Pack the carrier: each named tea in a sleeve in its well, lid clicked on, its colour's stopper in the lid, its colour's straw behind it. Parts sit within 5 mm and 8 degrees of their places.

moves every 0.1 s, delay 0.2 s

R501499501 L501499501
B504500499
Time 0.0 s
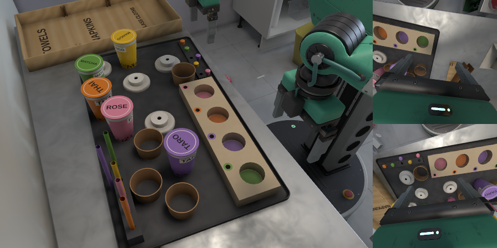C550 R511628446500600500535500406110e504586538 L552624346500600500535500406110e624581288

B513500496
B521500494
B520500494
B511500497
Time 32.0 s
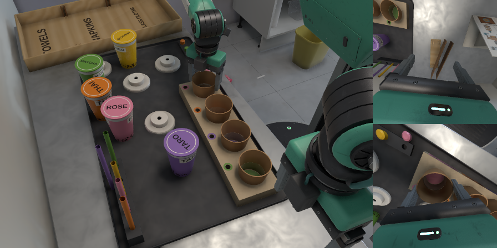C550 R514674439499600500585500447081e499611531 L539609296500600500532500405099e627579284

R501500501500500500500
hold
hold
R500499501
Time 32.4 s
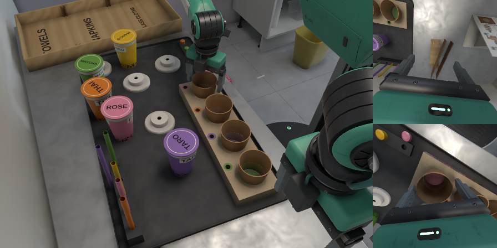C550 R514674439499600500585501447099e499612530 L539609296500600500532500405099e627579284

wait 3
R501491501
R499483501500501500500
R492478502500505500500
R482476504500509500507
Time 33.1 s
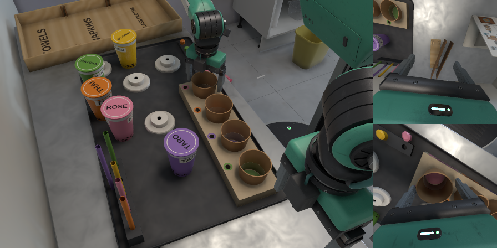C550 R514671439499600500585501447099e499610530 L539609296500600500532500405099e627579284

R468477505500511500500
R456480506500510500500
R450484507500509500500
R449485508500509500500e500488506
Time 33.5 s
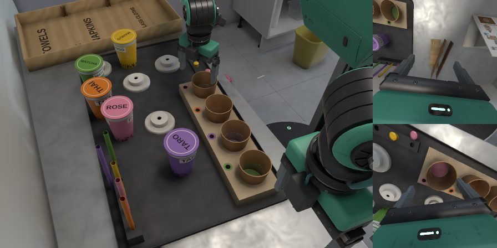C550 R503662441500600500577501437106e499605534 L539608296500600500532500405099e627579284

R449487508500508500500e499489503
R449489507500507501500e498491499
R449491507500507501500
R448491507500507501500
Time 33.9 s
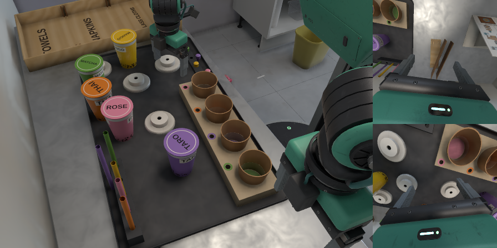C550 R481656444500600500569500428106e498600535 L539609297500600500532500405099e627579284

R448492507500507501500
R448494507500507501500
R448495507500508501500
R448496507500508501500
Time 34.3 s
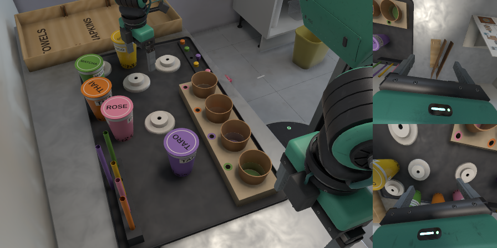C550 R459653447500600500561500421106e497598531 L539608297500600500532500405099e627579284

R447498507500508501500
R448500507500509501500
R454504506500510501500
R463507505500510501500
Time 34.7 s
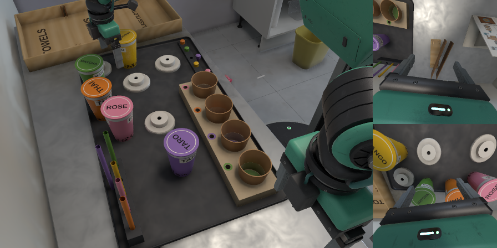C550 R436652451500600500551500414106e494597521 L539608297500600500532500405099e627579284

R476508503500508501500
R488508502500506501500
R496507502500504501500
R499505501
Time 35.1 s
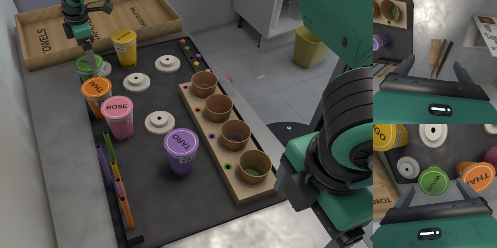C550 R422654452501600500539500408106e493597513 L539609296500600500532500405099e627579284

R501503500
hold
hold
hold
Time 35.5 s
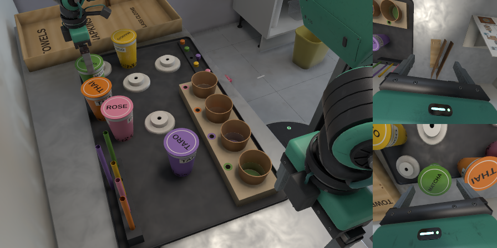C550 R421657452500600500537500407106e493598512 L539608297500600500532500405099e627579284

R501506502
R501513503499500501500
R501518503
R501517502
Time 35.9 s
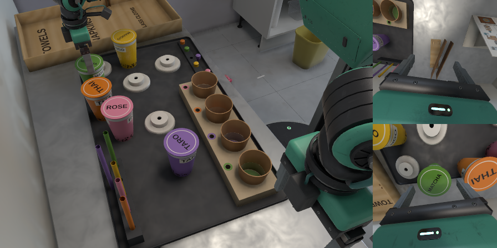C550 R421659453500600500537500407106e493600513 L539608296500600500532500405099e627579284

R501512501
R501506500
R501502500
hold
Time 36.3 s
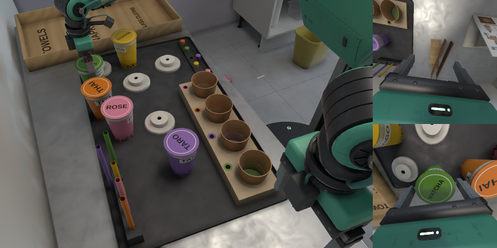C550 R421665453499600499537500407106e493602513 L539609297500600500532500405099e627579284

hold
R501499501500500500480
hold
hold
hold
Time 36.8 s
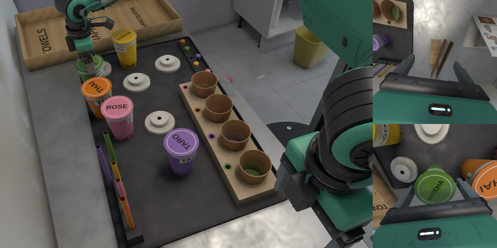C550 R421666453499600499537500407096e493603513 L539608297500600500532500405099e627579284

hold
R501499501500500500495
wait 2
R501491501
R503482501
R513471497500498500500
R526464494500496500500
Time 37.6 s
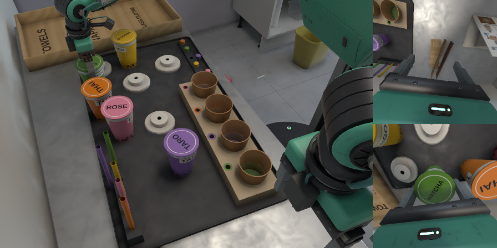C550 R421664453499600500537500407090e493601513 L538609296500600500532500405099e627579284

R538466490499496500500
R545471487499496500500
R548478484500497500500
R549481483500497500500
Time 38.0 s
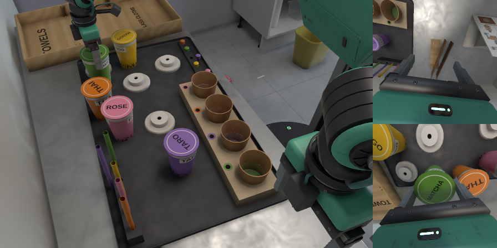C550 R433651449499600499541500409090e494596522 L539608297500600500532500405099e627579284

R549484481
R549485480500498499500
R549486478500497499500
R549487476500497500500
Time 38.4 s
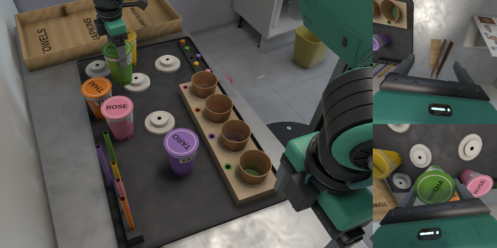C550 R453644441499600500545500411090e495595525 L539609297500600500532500405099e627579284

R549489475499498500500
R548490474499498500500
R547490473500498500500
R546491471500498500500e496496473
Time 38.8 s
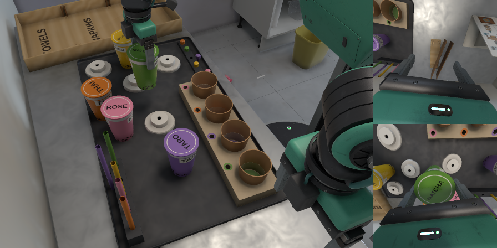C550 R474640430499600499548500412090e494594520 L539609296500600500532500405099e627579284

R545492469500498499500e497497469
R544492469500497499500e497497466
R543493468e498496464
R541494467499498500500e500500460 Le498502500
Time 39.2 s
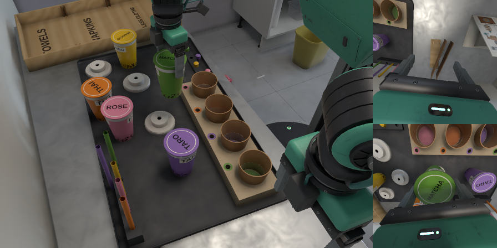C550 R493637416499600500551500414090e492592507 L539608296500600500532500405099e627578284

R540492465499498500500e502498459
R540495465500498500500
R539497464500497500500
R537496462
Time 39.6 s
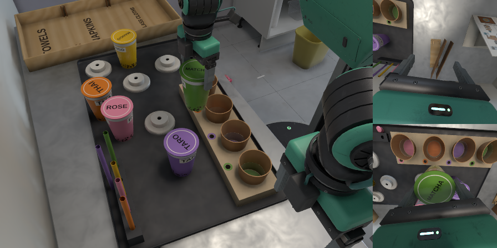C550 R510636401499600499553500416090e492591489 L539608296500600500532500405099e627579284

R536497461499498500500
R535498460499497500500
R534499460500497500500
R532500460500497500500
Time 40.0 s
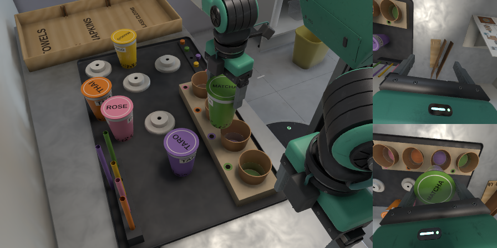C550 R525635384499600499557500418090e497591469 L539609296500600500532500405099e627579284

R529502463499497500500
R524504468499496500500
R517505477
R510506486499497500500
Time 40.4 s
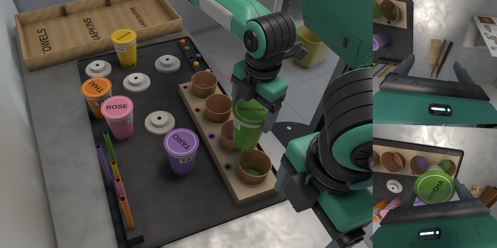C550 R538637366499600500560500420090e505591451 L539609296500600500532500405099e627579284

R505505494
R502503499500499500500
hold
hold
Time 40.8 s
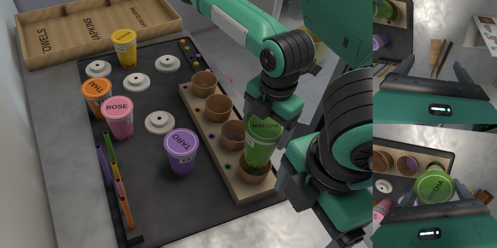C550 R541640360499600499563500423090e508592447 L539609296500600500532500405099e627579284

R501498501
hold
R500499501
R500505501
R500513501
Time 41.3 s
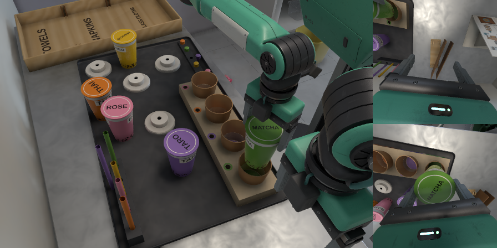C550 R541641360499600499563500423090e508592447 L539609296500600500532500405099e627579284

R500525501
R500533501
R501535501
R501532501
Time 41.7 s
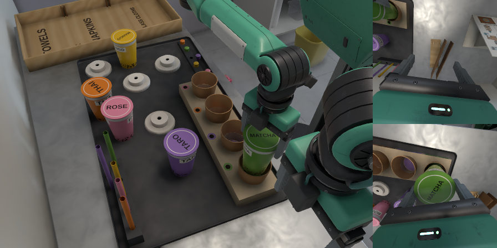C550 R541651360499600499563500423090e508597447 L539609296500600500532500405099e627579284

R501524502
R501516501
R501509502
R501504501
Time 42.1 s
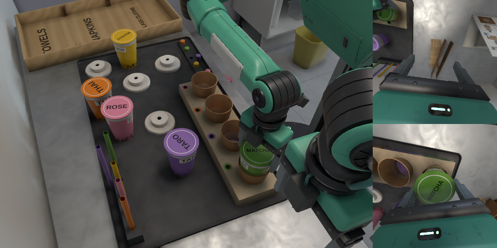C550 R541663360499600499563500423090e509603447 L539609296500600500532500405099e627579284

hold
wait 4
R500497502
hold
hold
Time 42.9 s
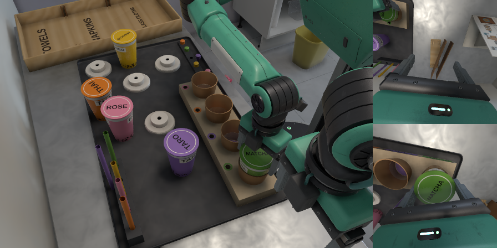C550 R541665360499600499563500423090e509604447 L539609296500600500532500405099e627579284

hold
R501499502500500500516
hold
hold
hold
